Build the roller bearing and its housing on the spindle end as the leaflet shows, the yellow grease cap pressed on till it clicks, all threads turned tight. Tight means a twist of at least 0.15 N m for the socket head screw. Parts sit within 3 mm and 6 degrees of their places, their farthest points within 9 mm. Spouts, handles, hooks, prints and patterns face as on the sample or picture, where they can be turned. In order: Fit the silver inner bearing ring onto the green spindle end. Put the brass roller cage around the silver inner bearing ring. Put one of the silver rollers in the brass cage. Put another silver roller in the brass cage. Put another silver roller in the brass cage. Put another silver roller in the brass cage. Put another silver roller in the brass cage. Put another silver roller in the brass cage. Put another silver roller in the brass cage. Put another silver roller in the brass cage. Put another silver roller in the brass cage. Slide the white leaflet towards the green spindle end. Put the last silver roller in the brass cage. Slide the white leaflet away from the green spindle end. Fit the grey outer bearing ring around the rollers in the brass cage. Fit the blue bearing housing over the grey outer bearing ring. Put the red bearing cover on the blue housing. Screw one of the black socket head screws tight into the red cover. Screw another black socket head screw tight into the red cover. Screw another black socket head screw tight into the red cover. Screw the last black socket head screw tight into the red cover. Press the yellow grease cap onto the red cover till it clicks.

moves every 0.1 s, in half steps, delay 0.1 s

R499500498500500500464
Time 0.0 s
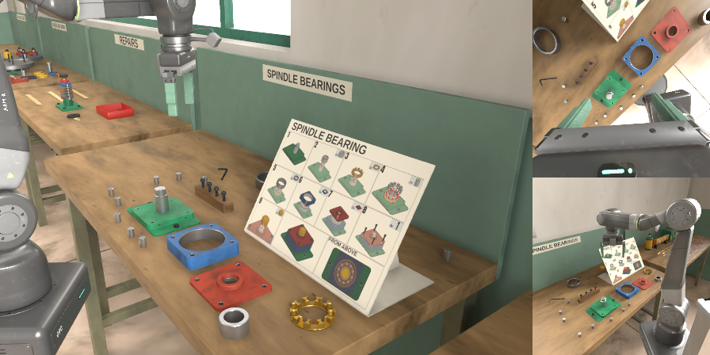C522 R451570526500600500485500401110e375499474

R503500487
R508502471
R516512448500498500500
R523528427500496500500
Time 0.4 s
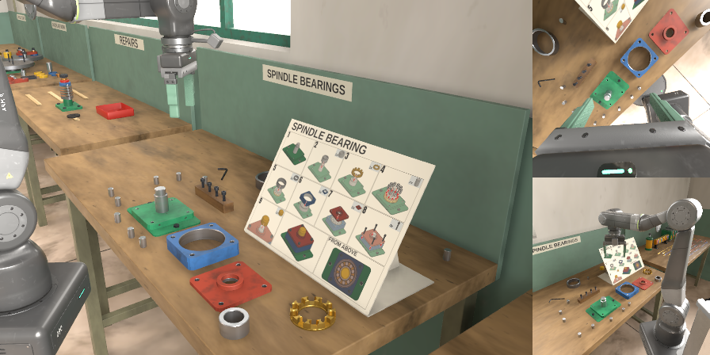C522 R452571522500600500485500401091e375499473

R528540415500496500500
R528546413500494500500
R528548413499492498500
R528550413499492498500
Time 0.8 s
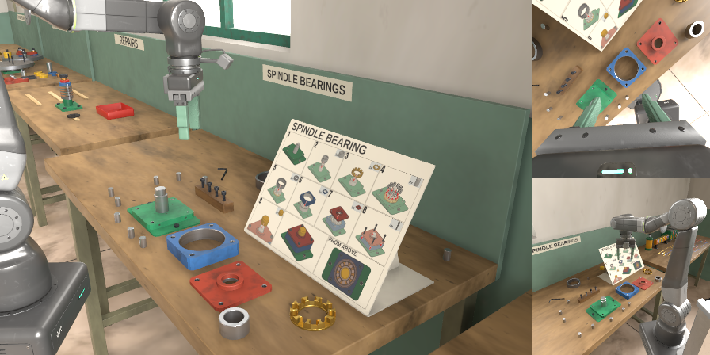C522 R458580504500600501489501401074e375498471

R528552413498494501500
R528554415498494501500
R528554415499492498500
R528552415499492498500
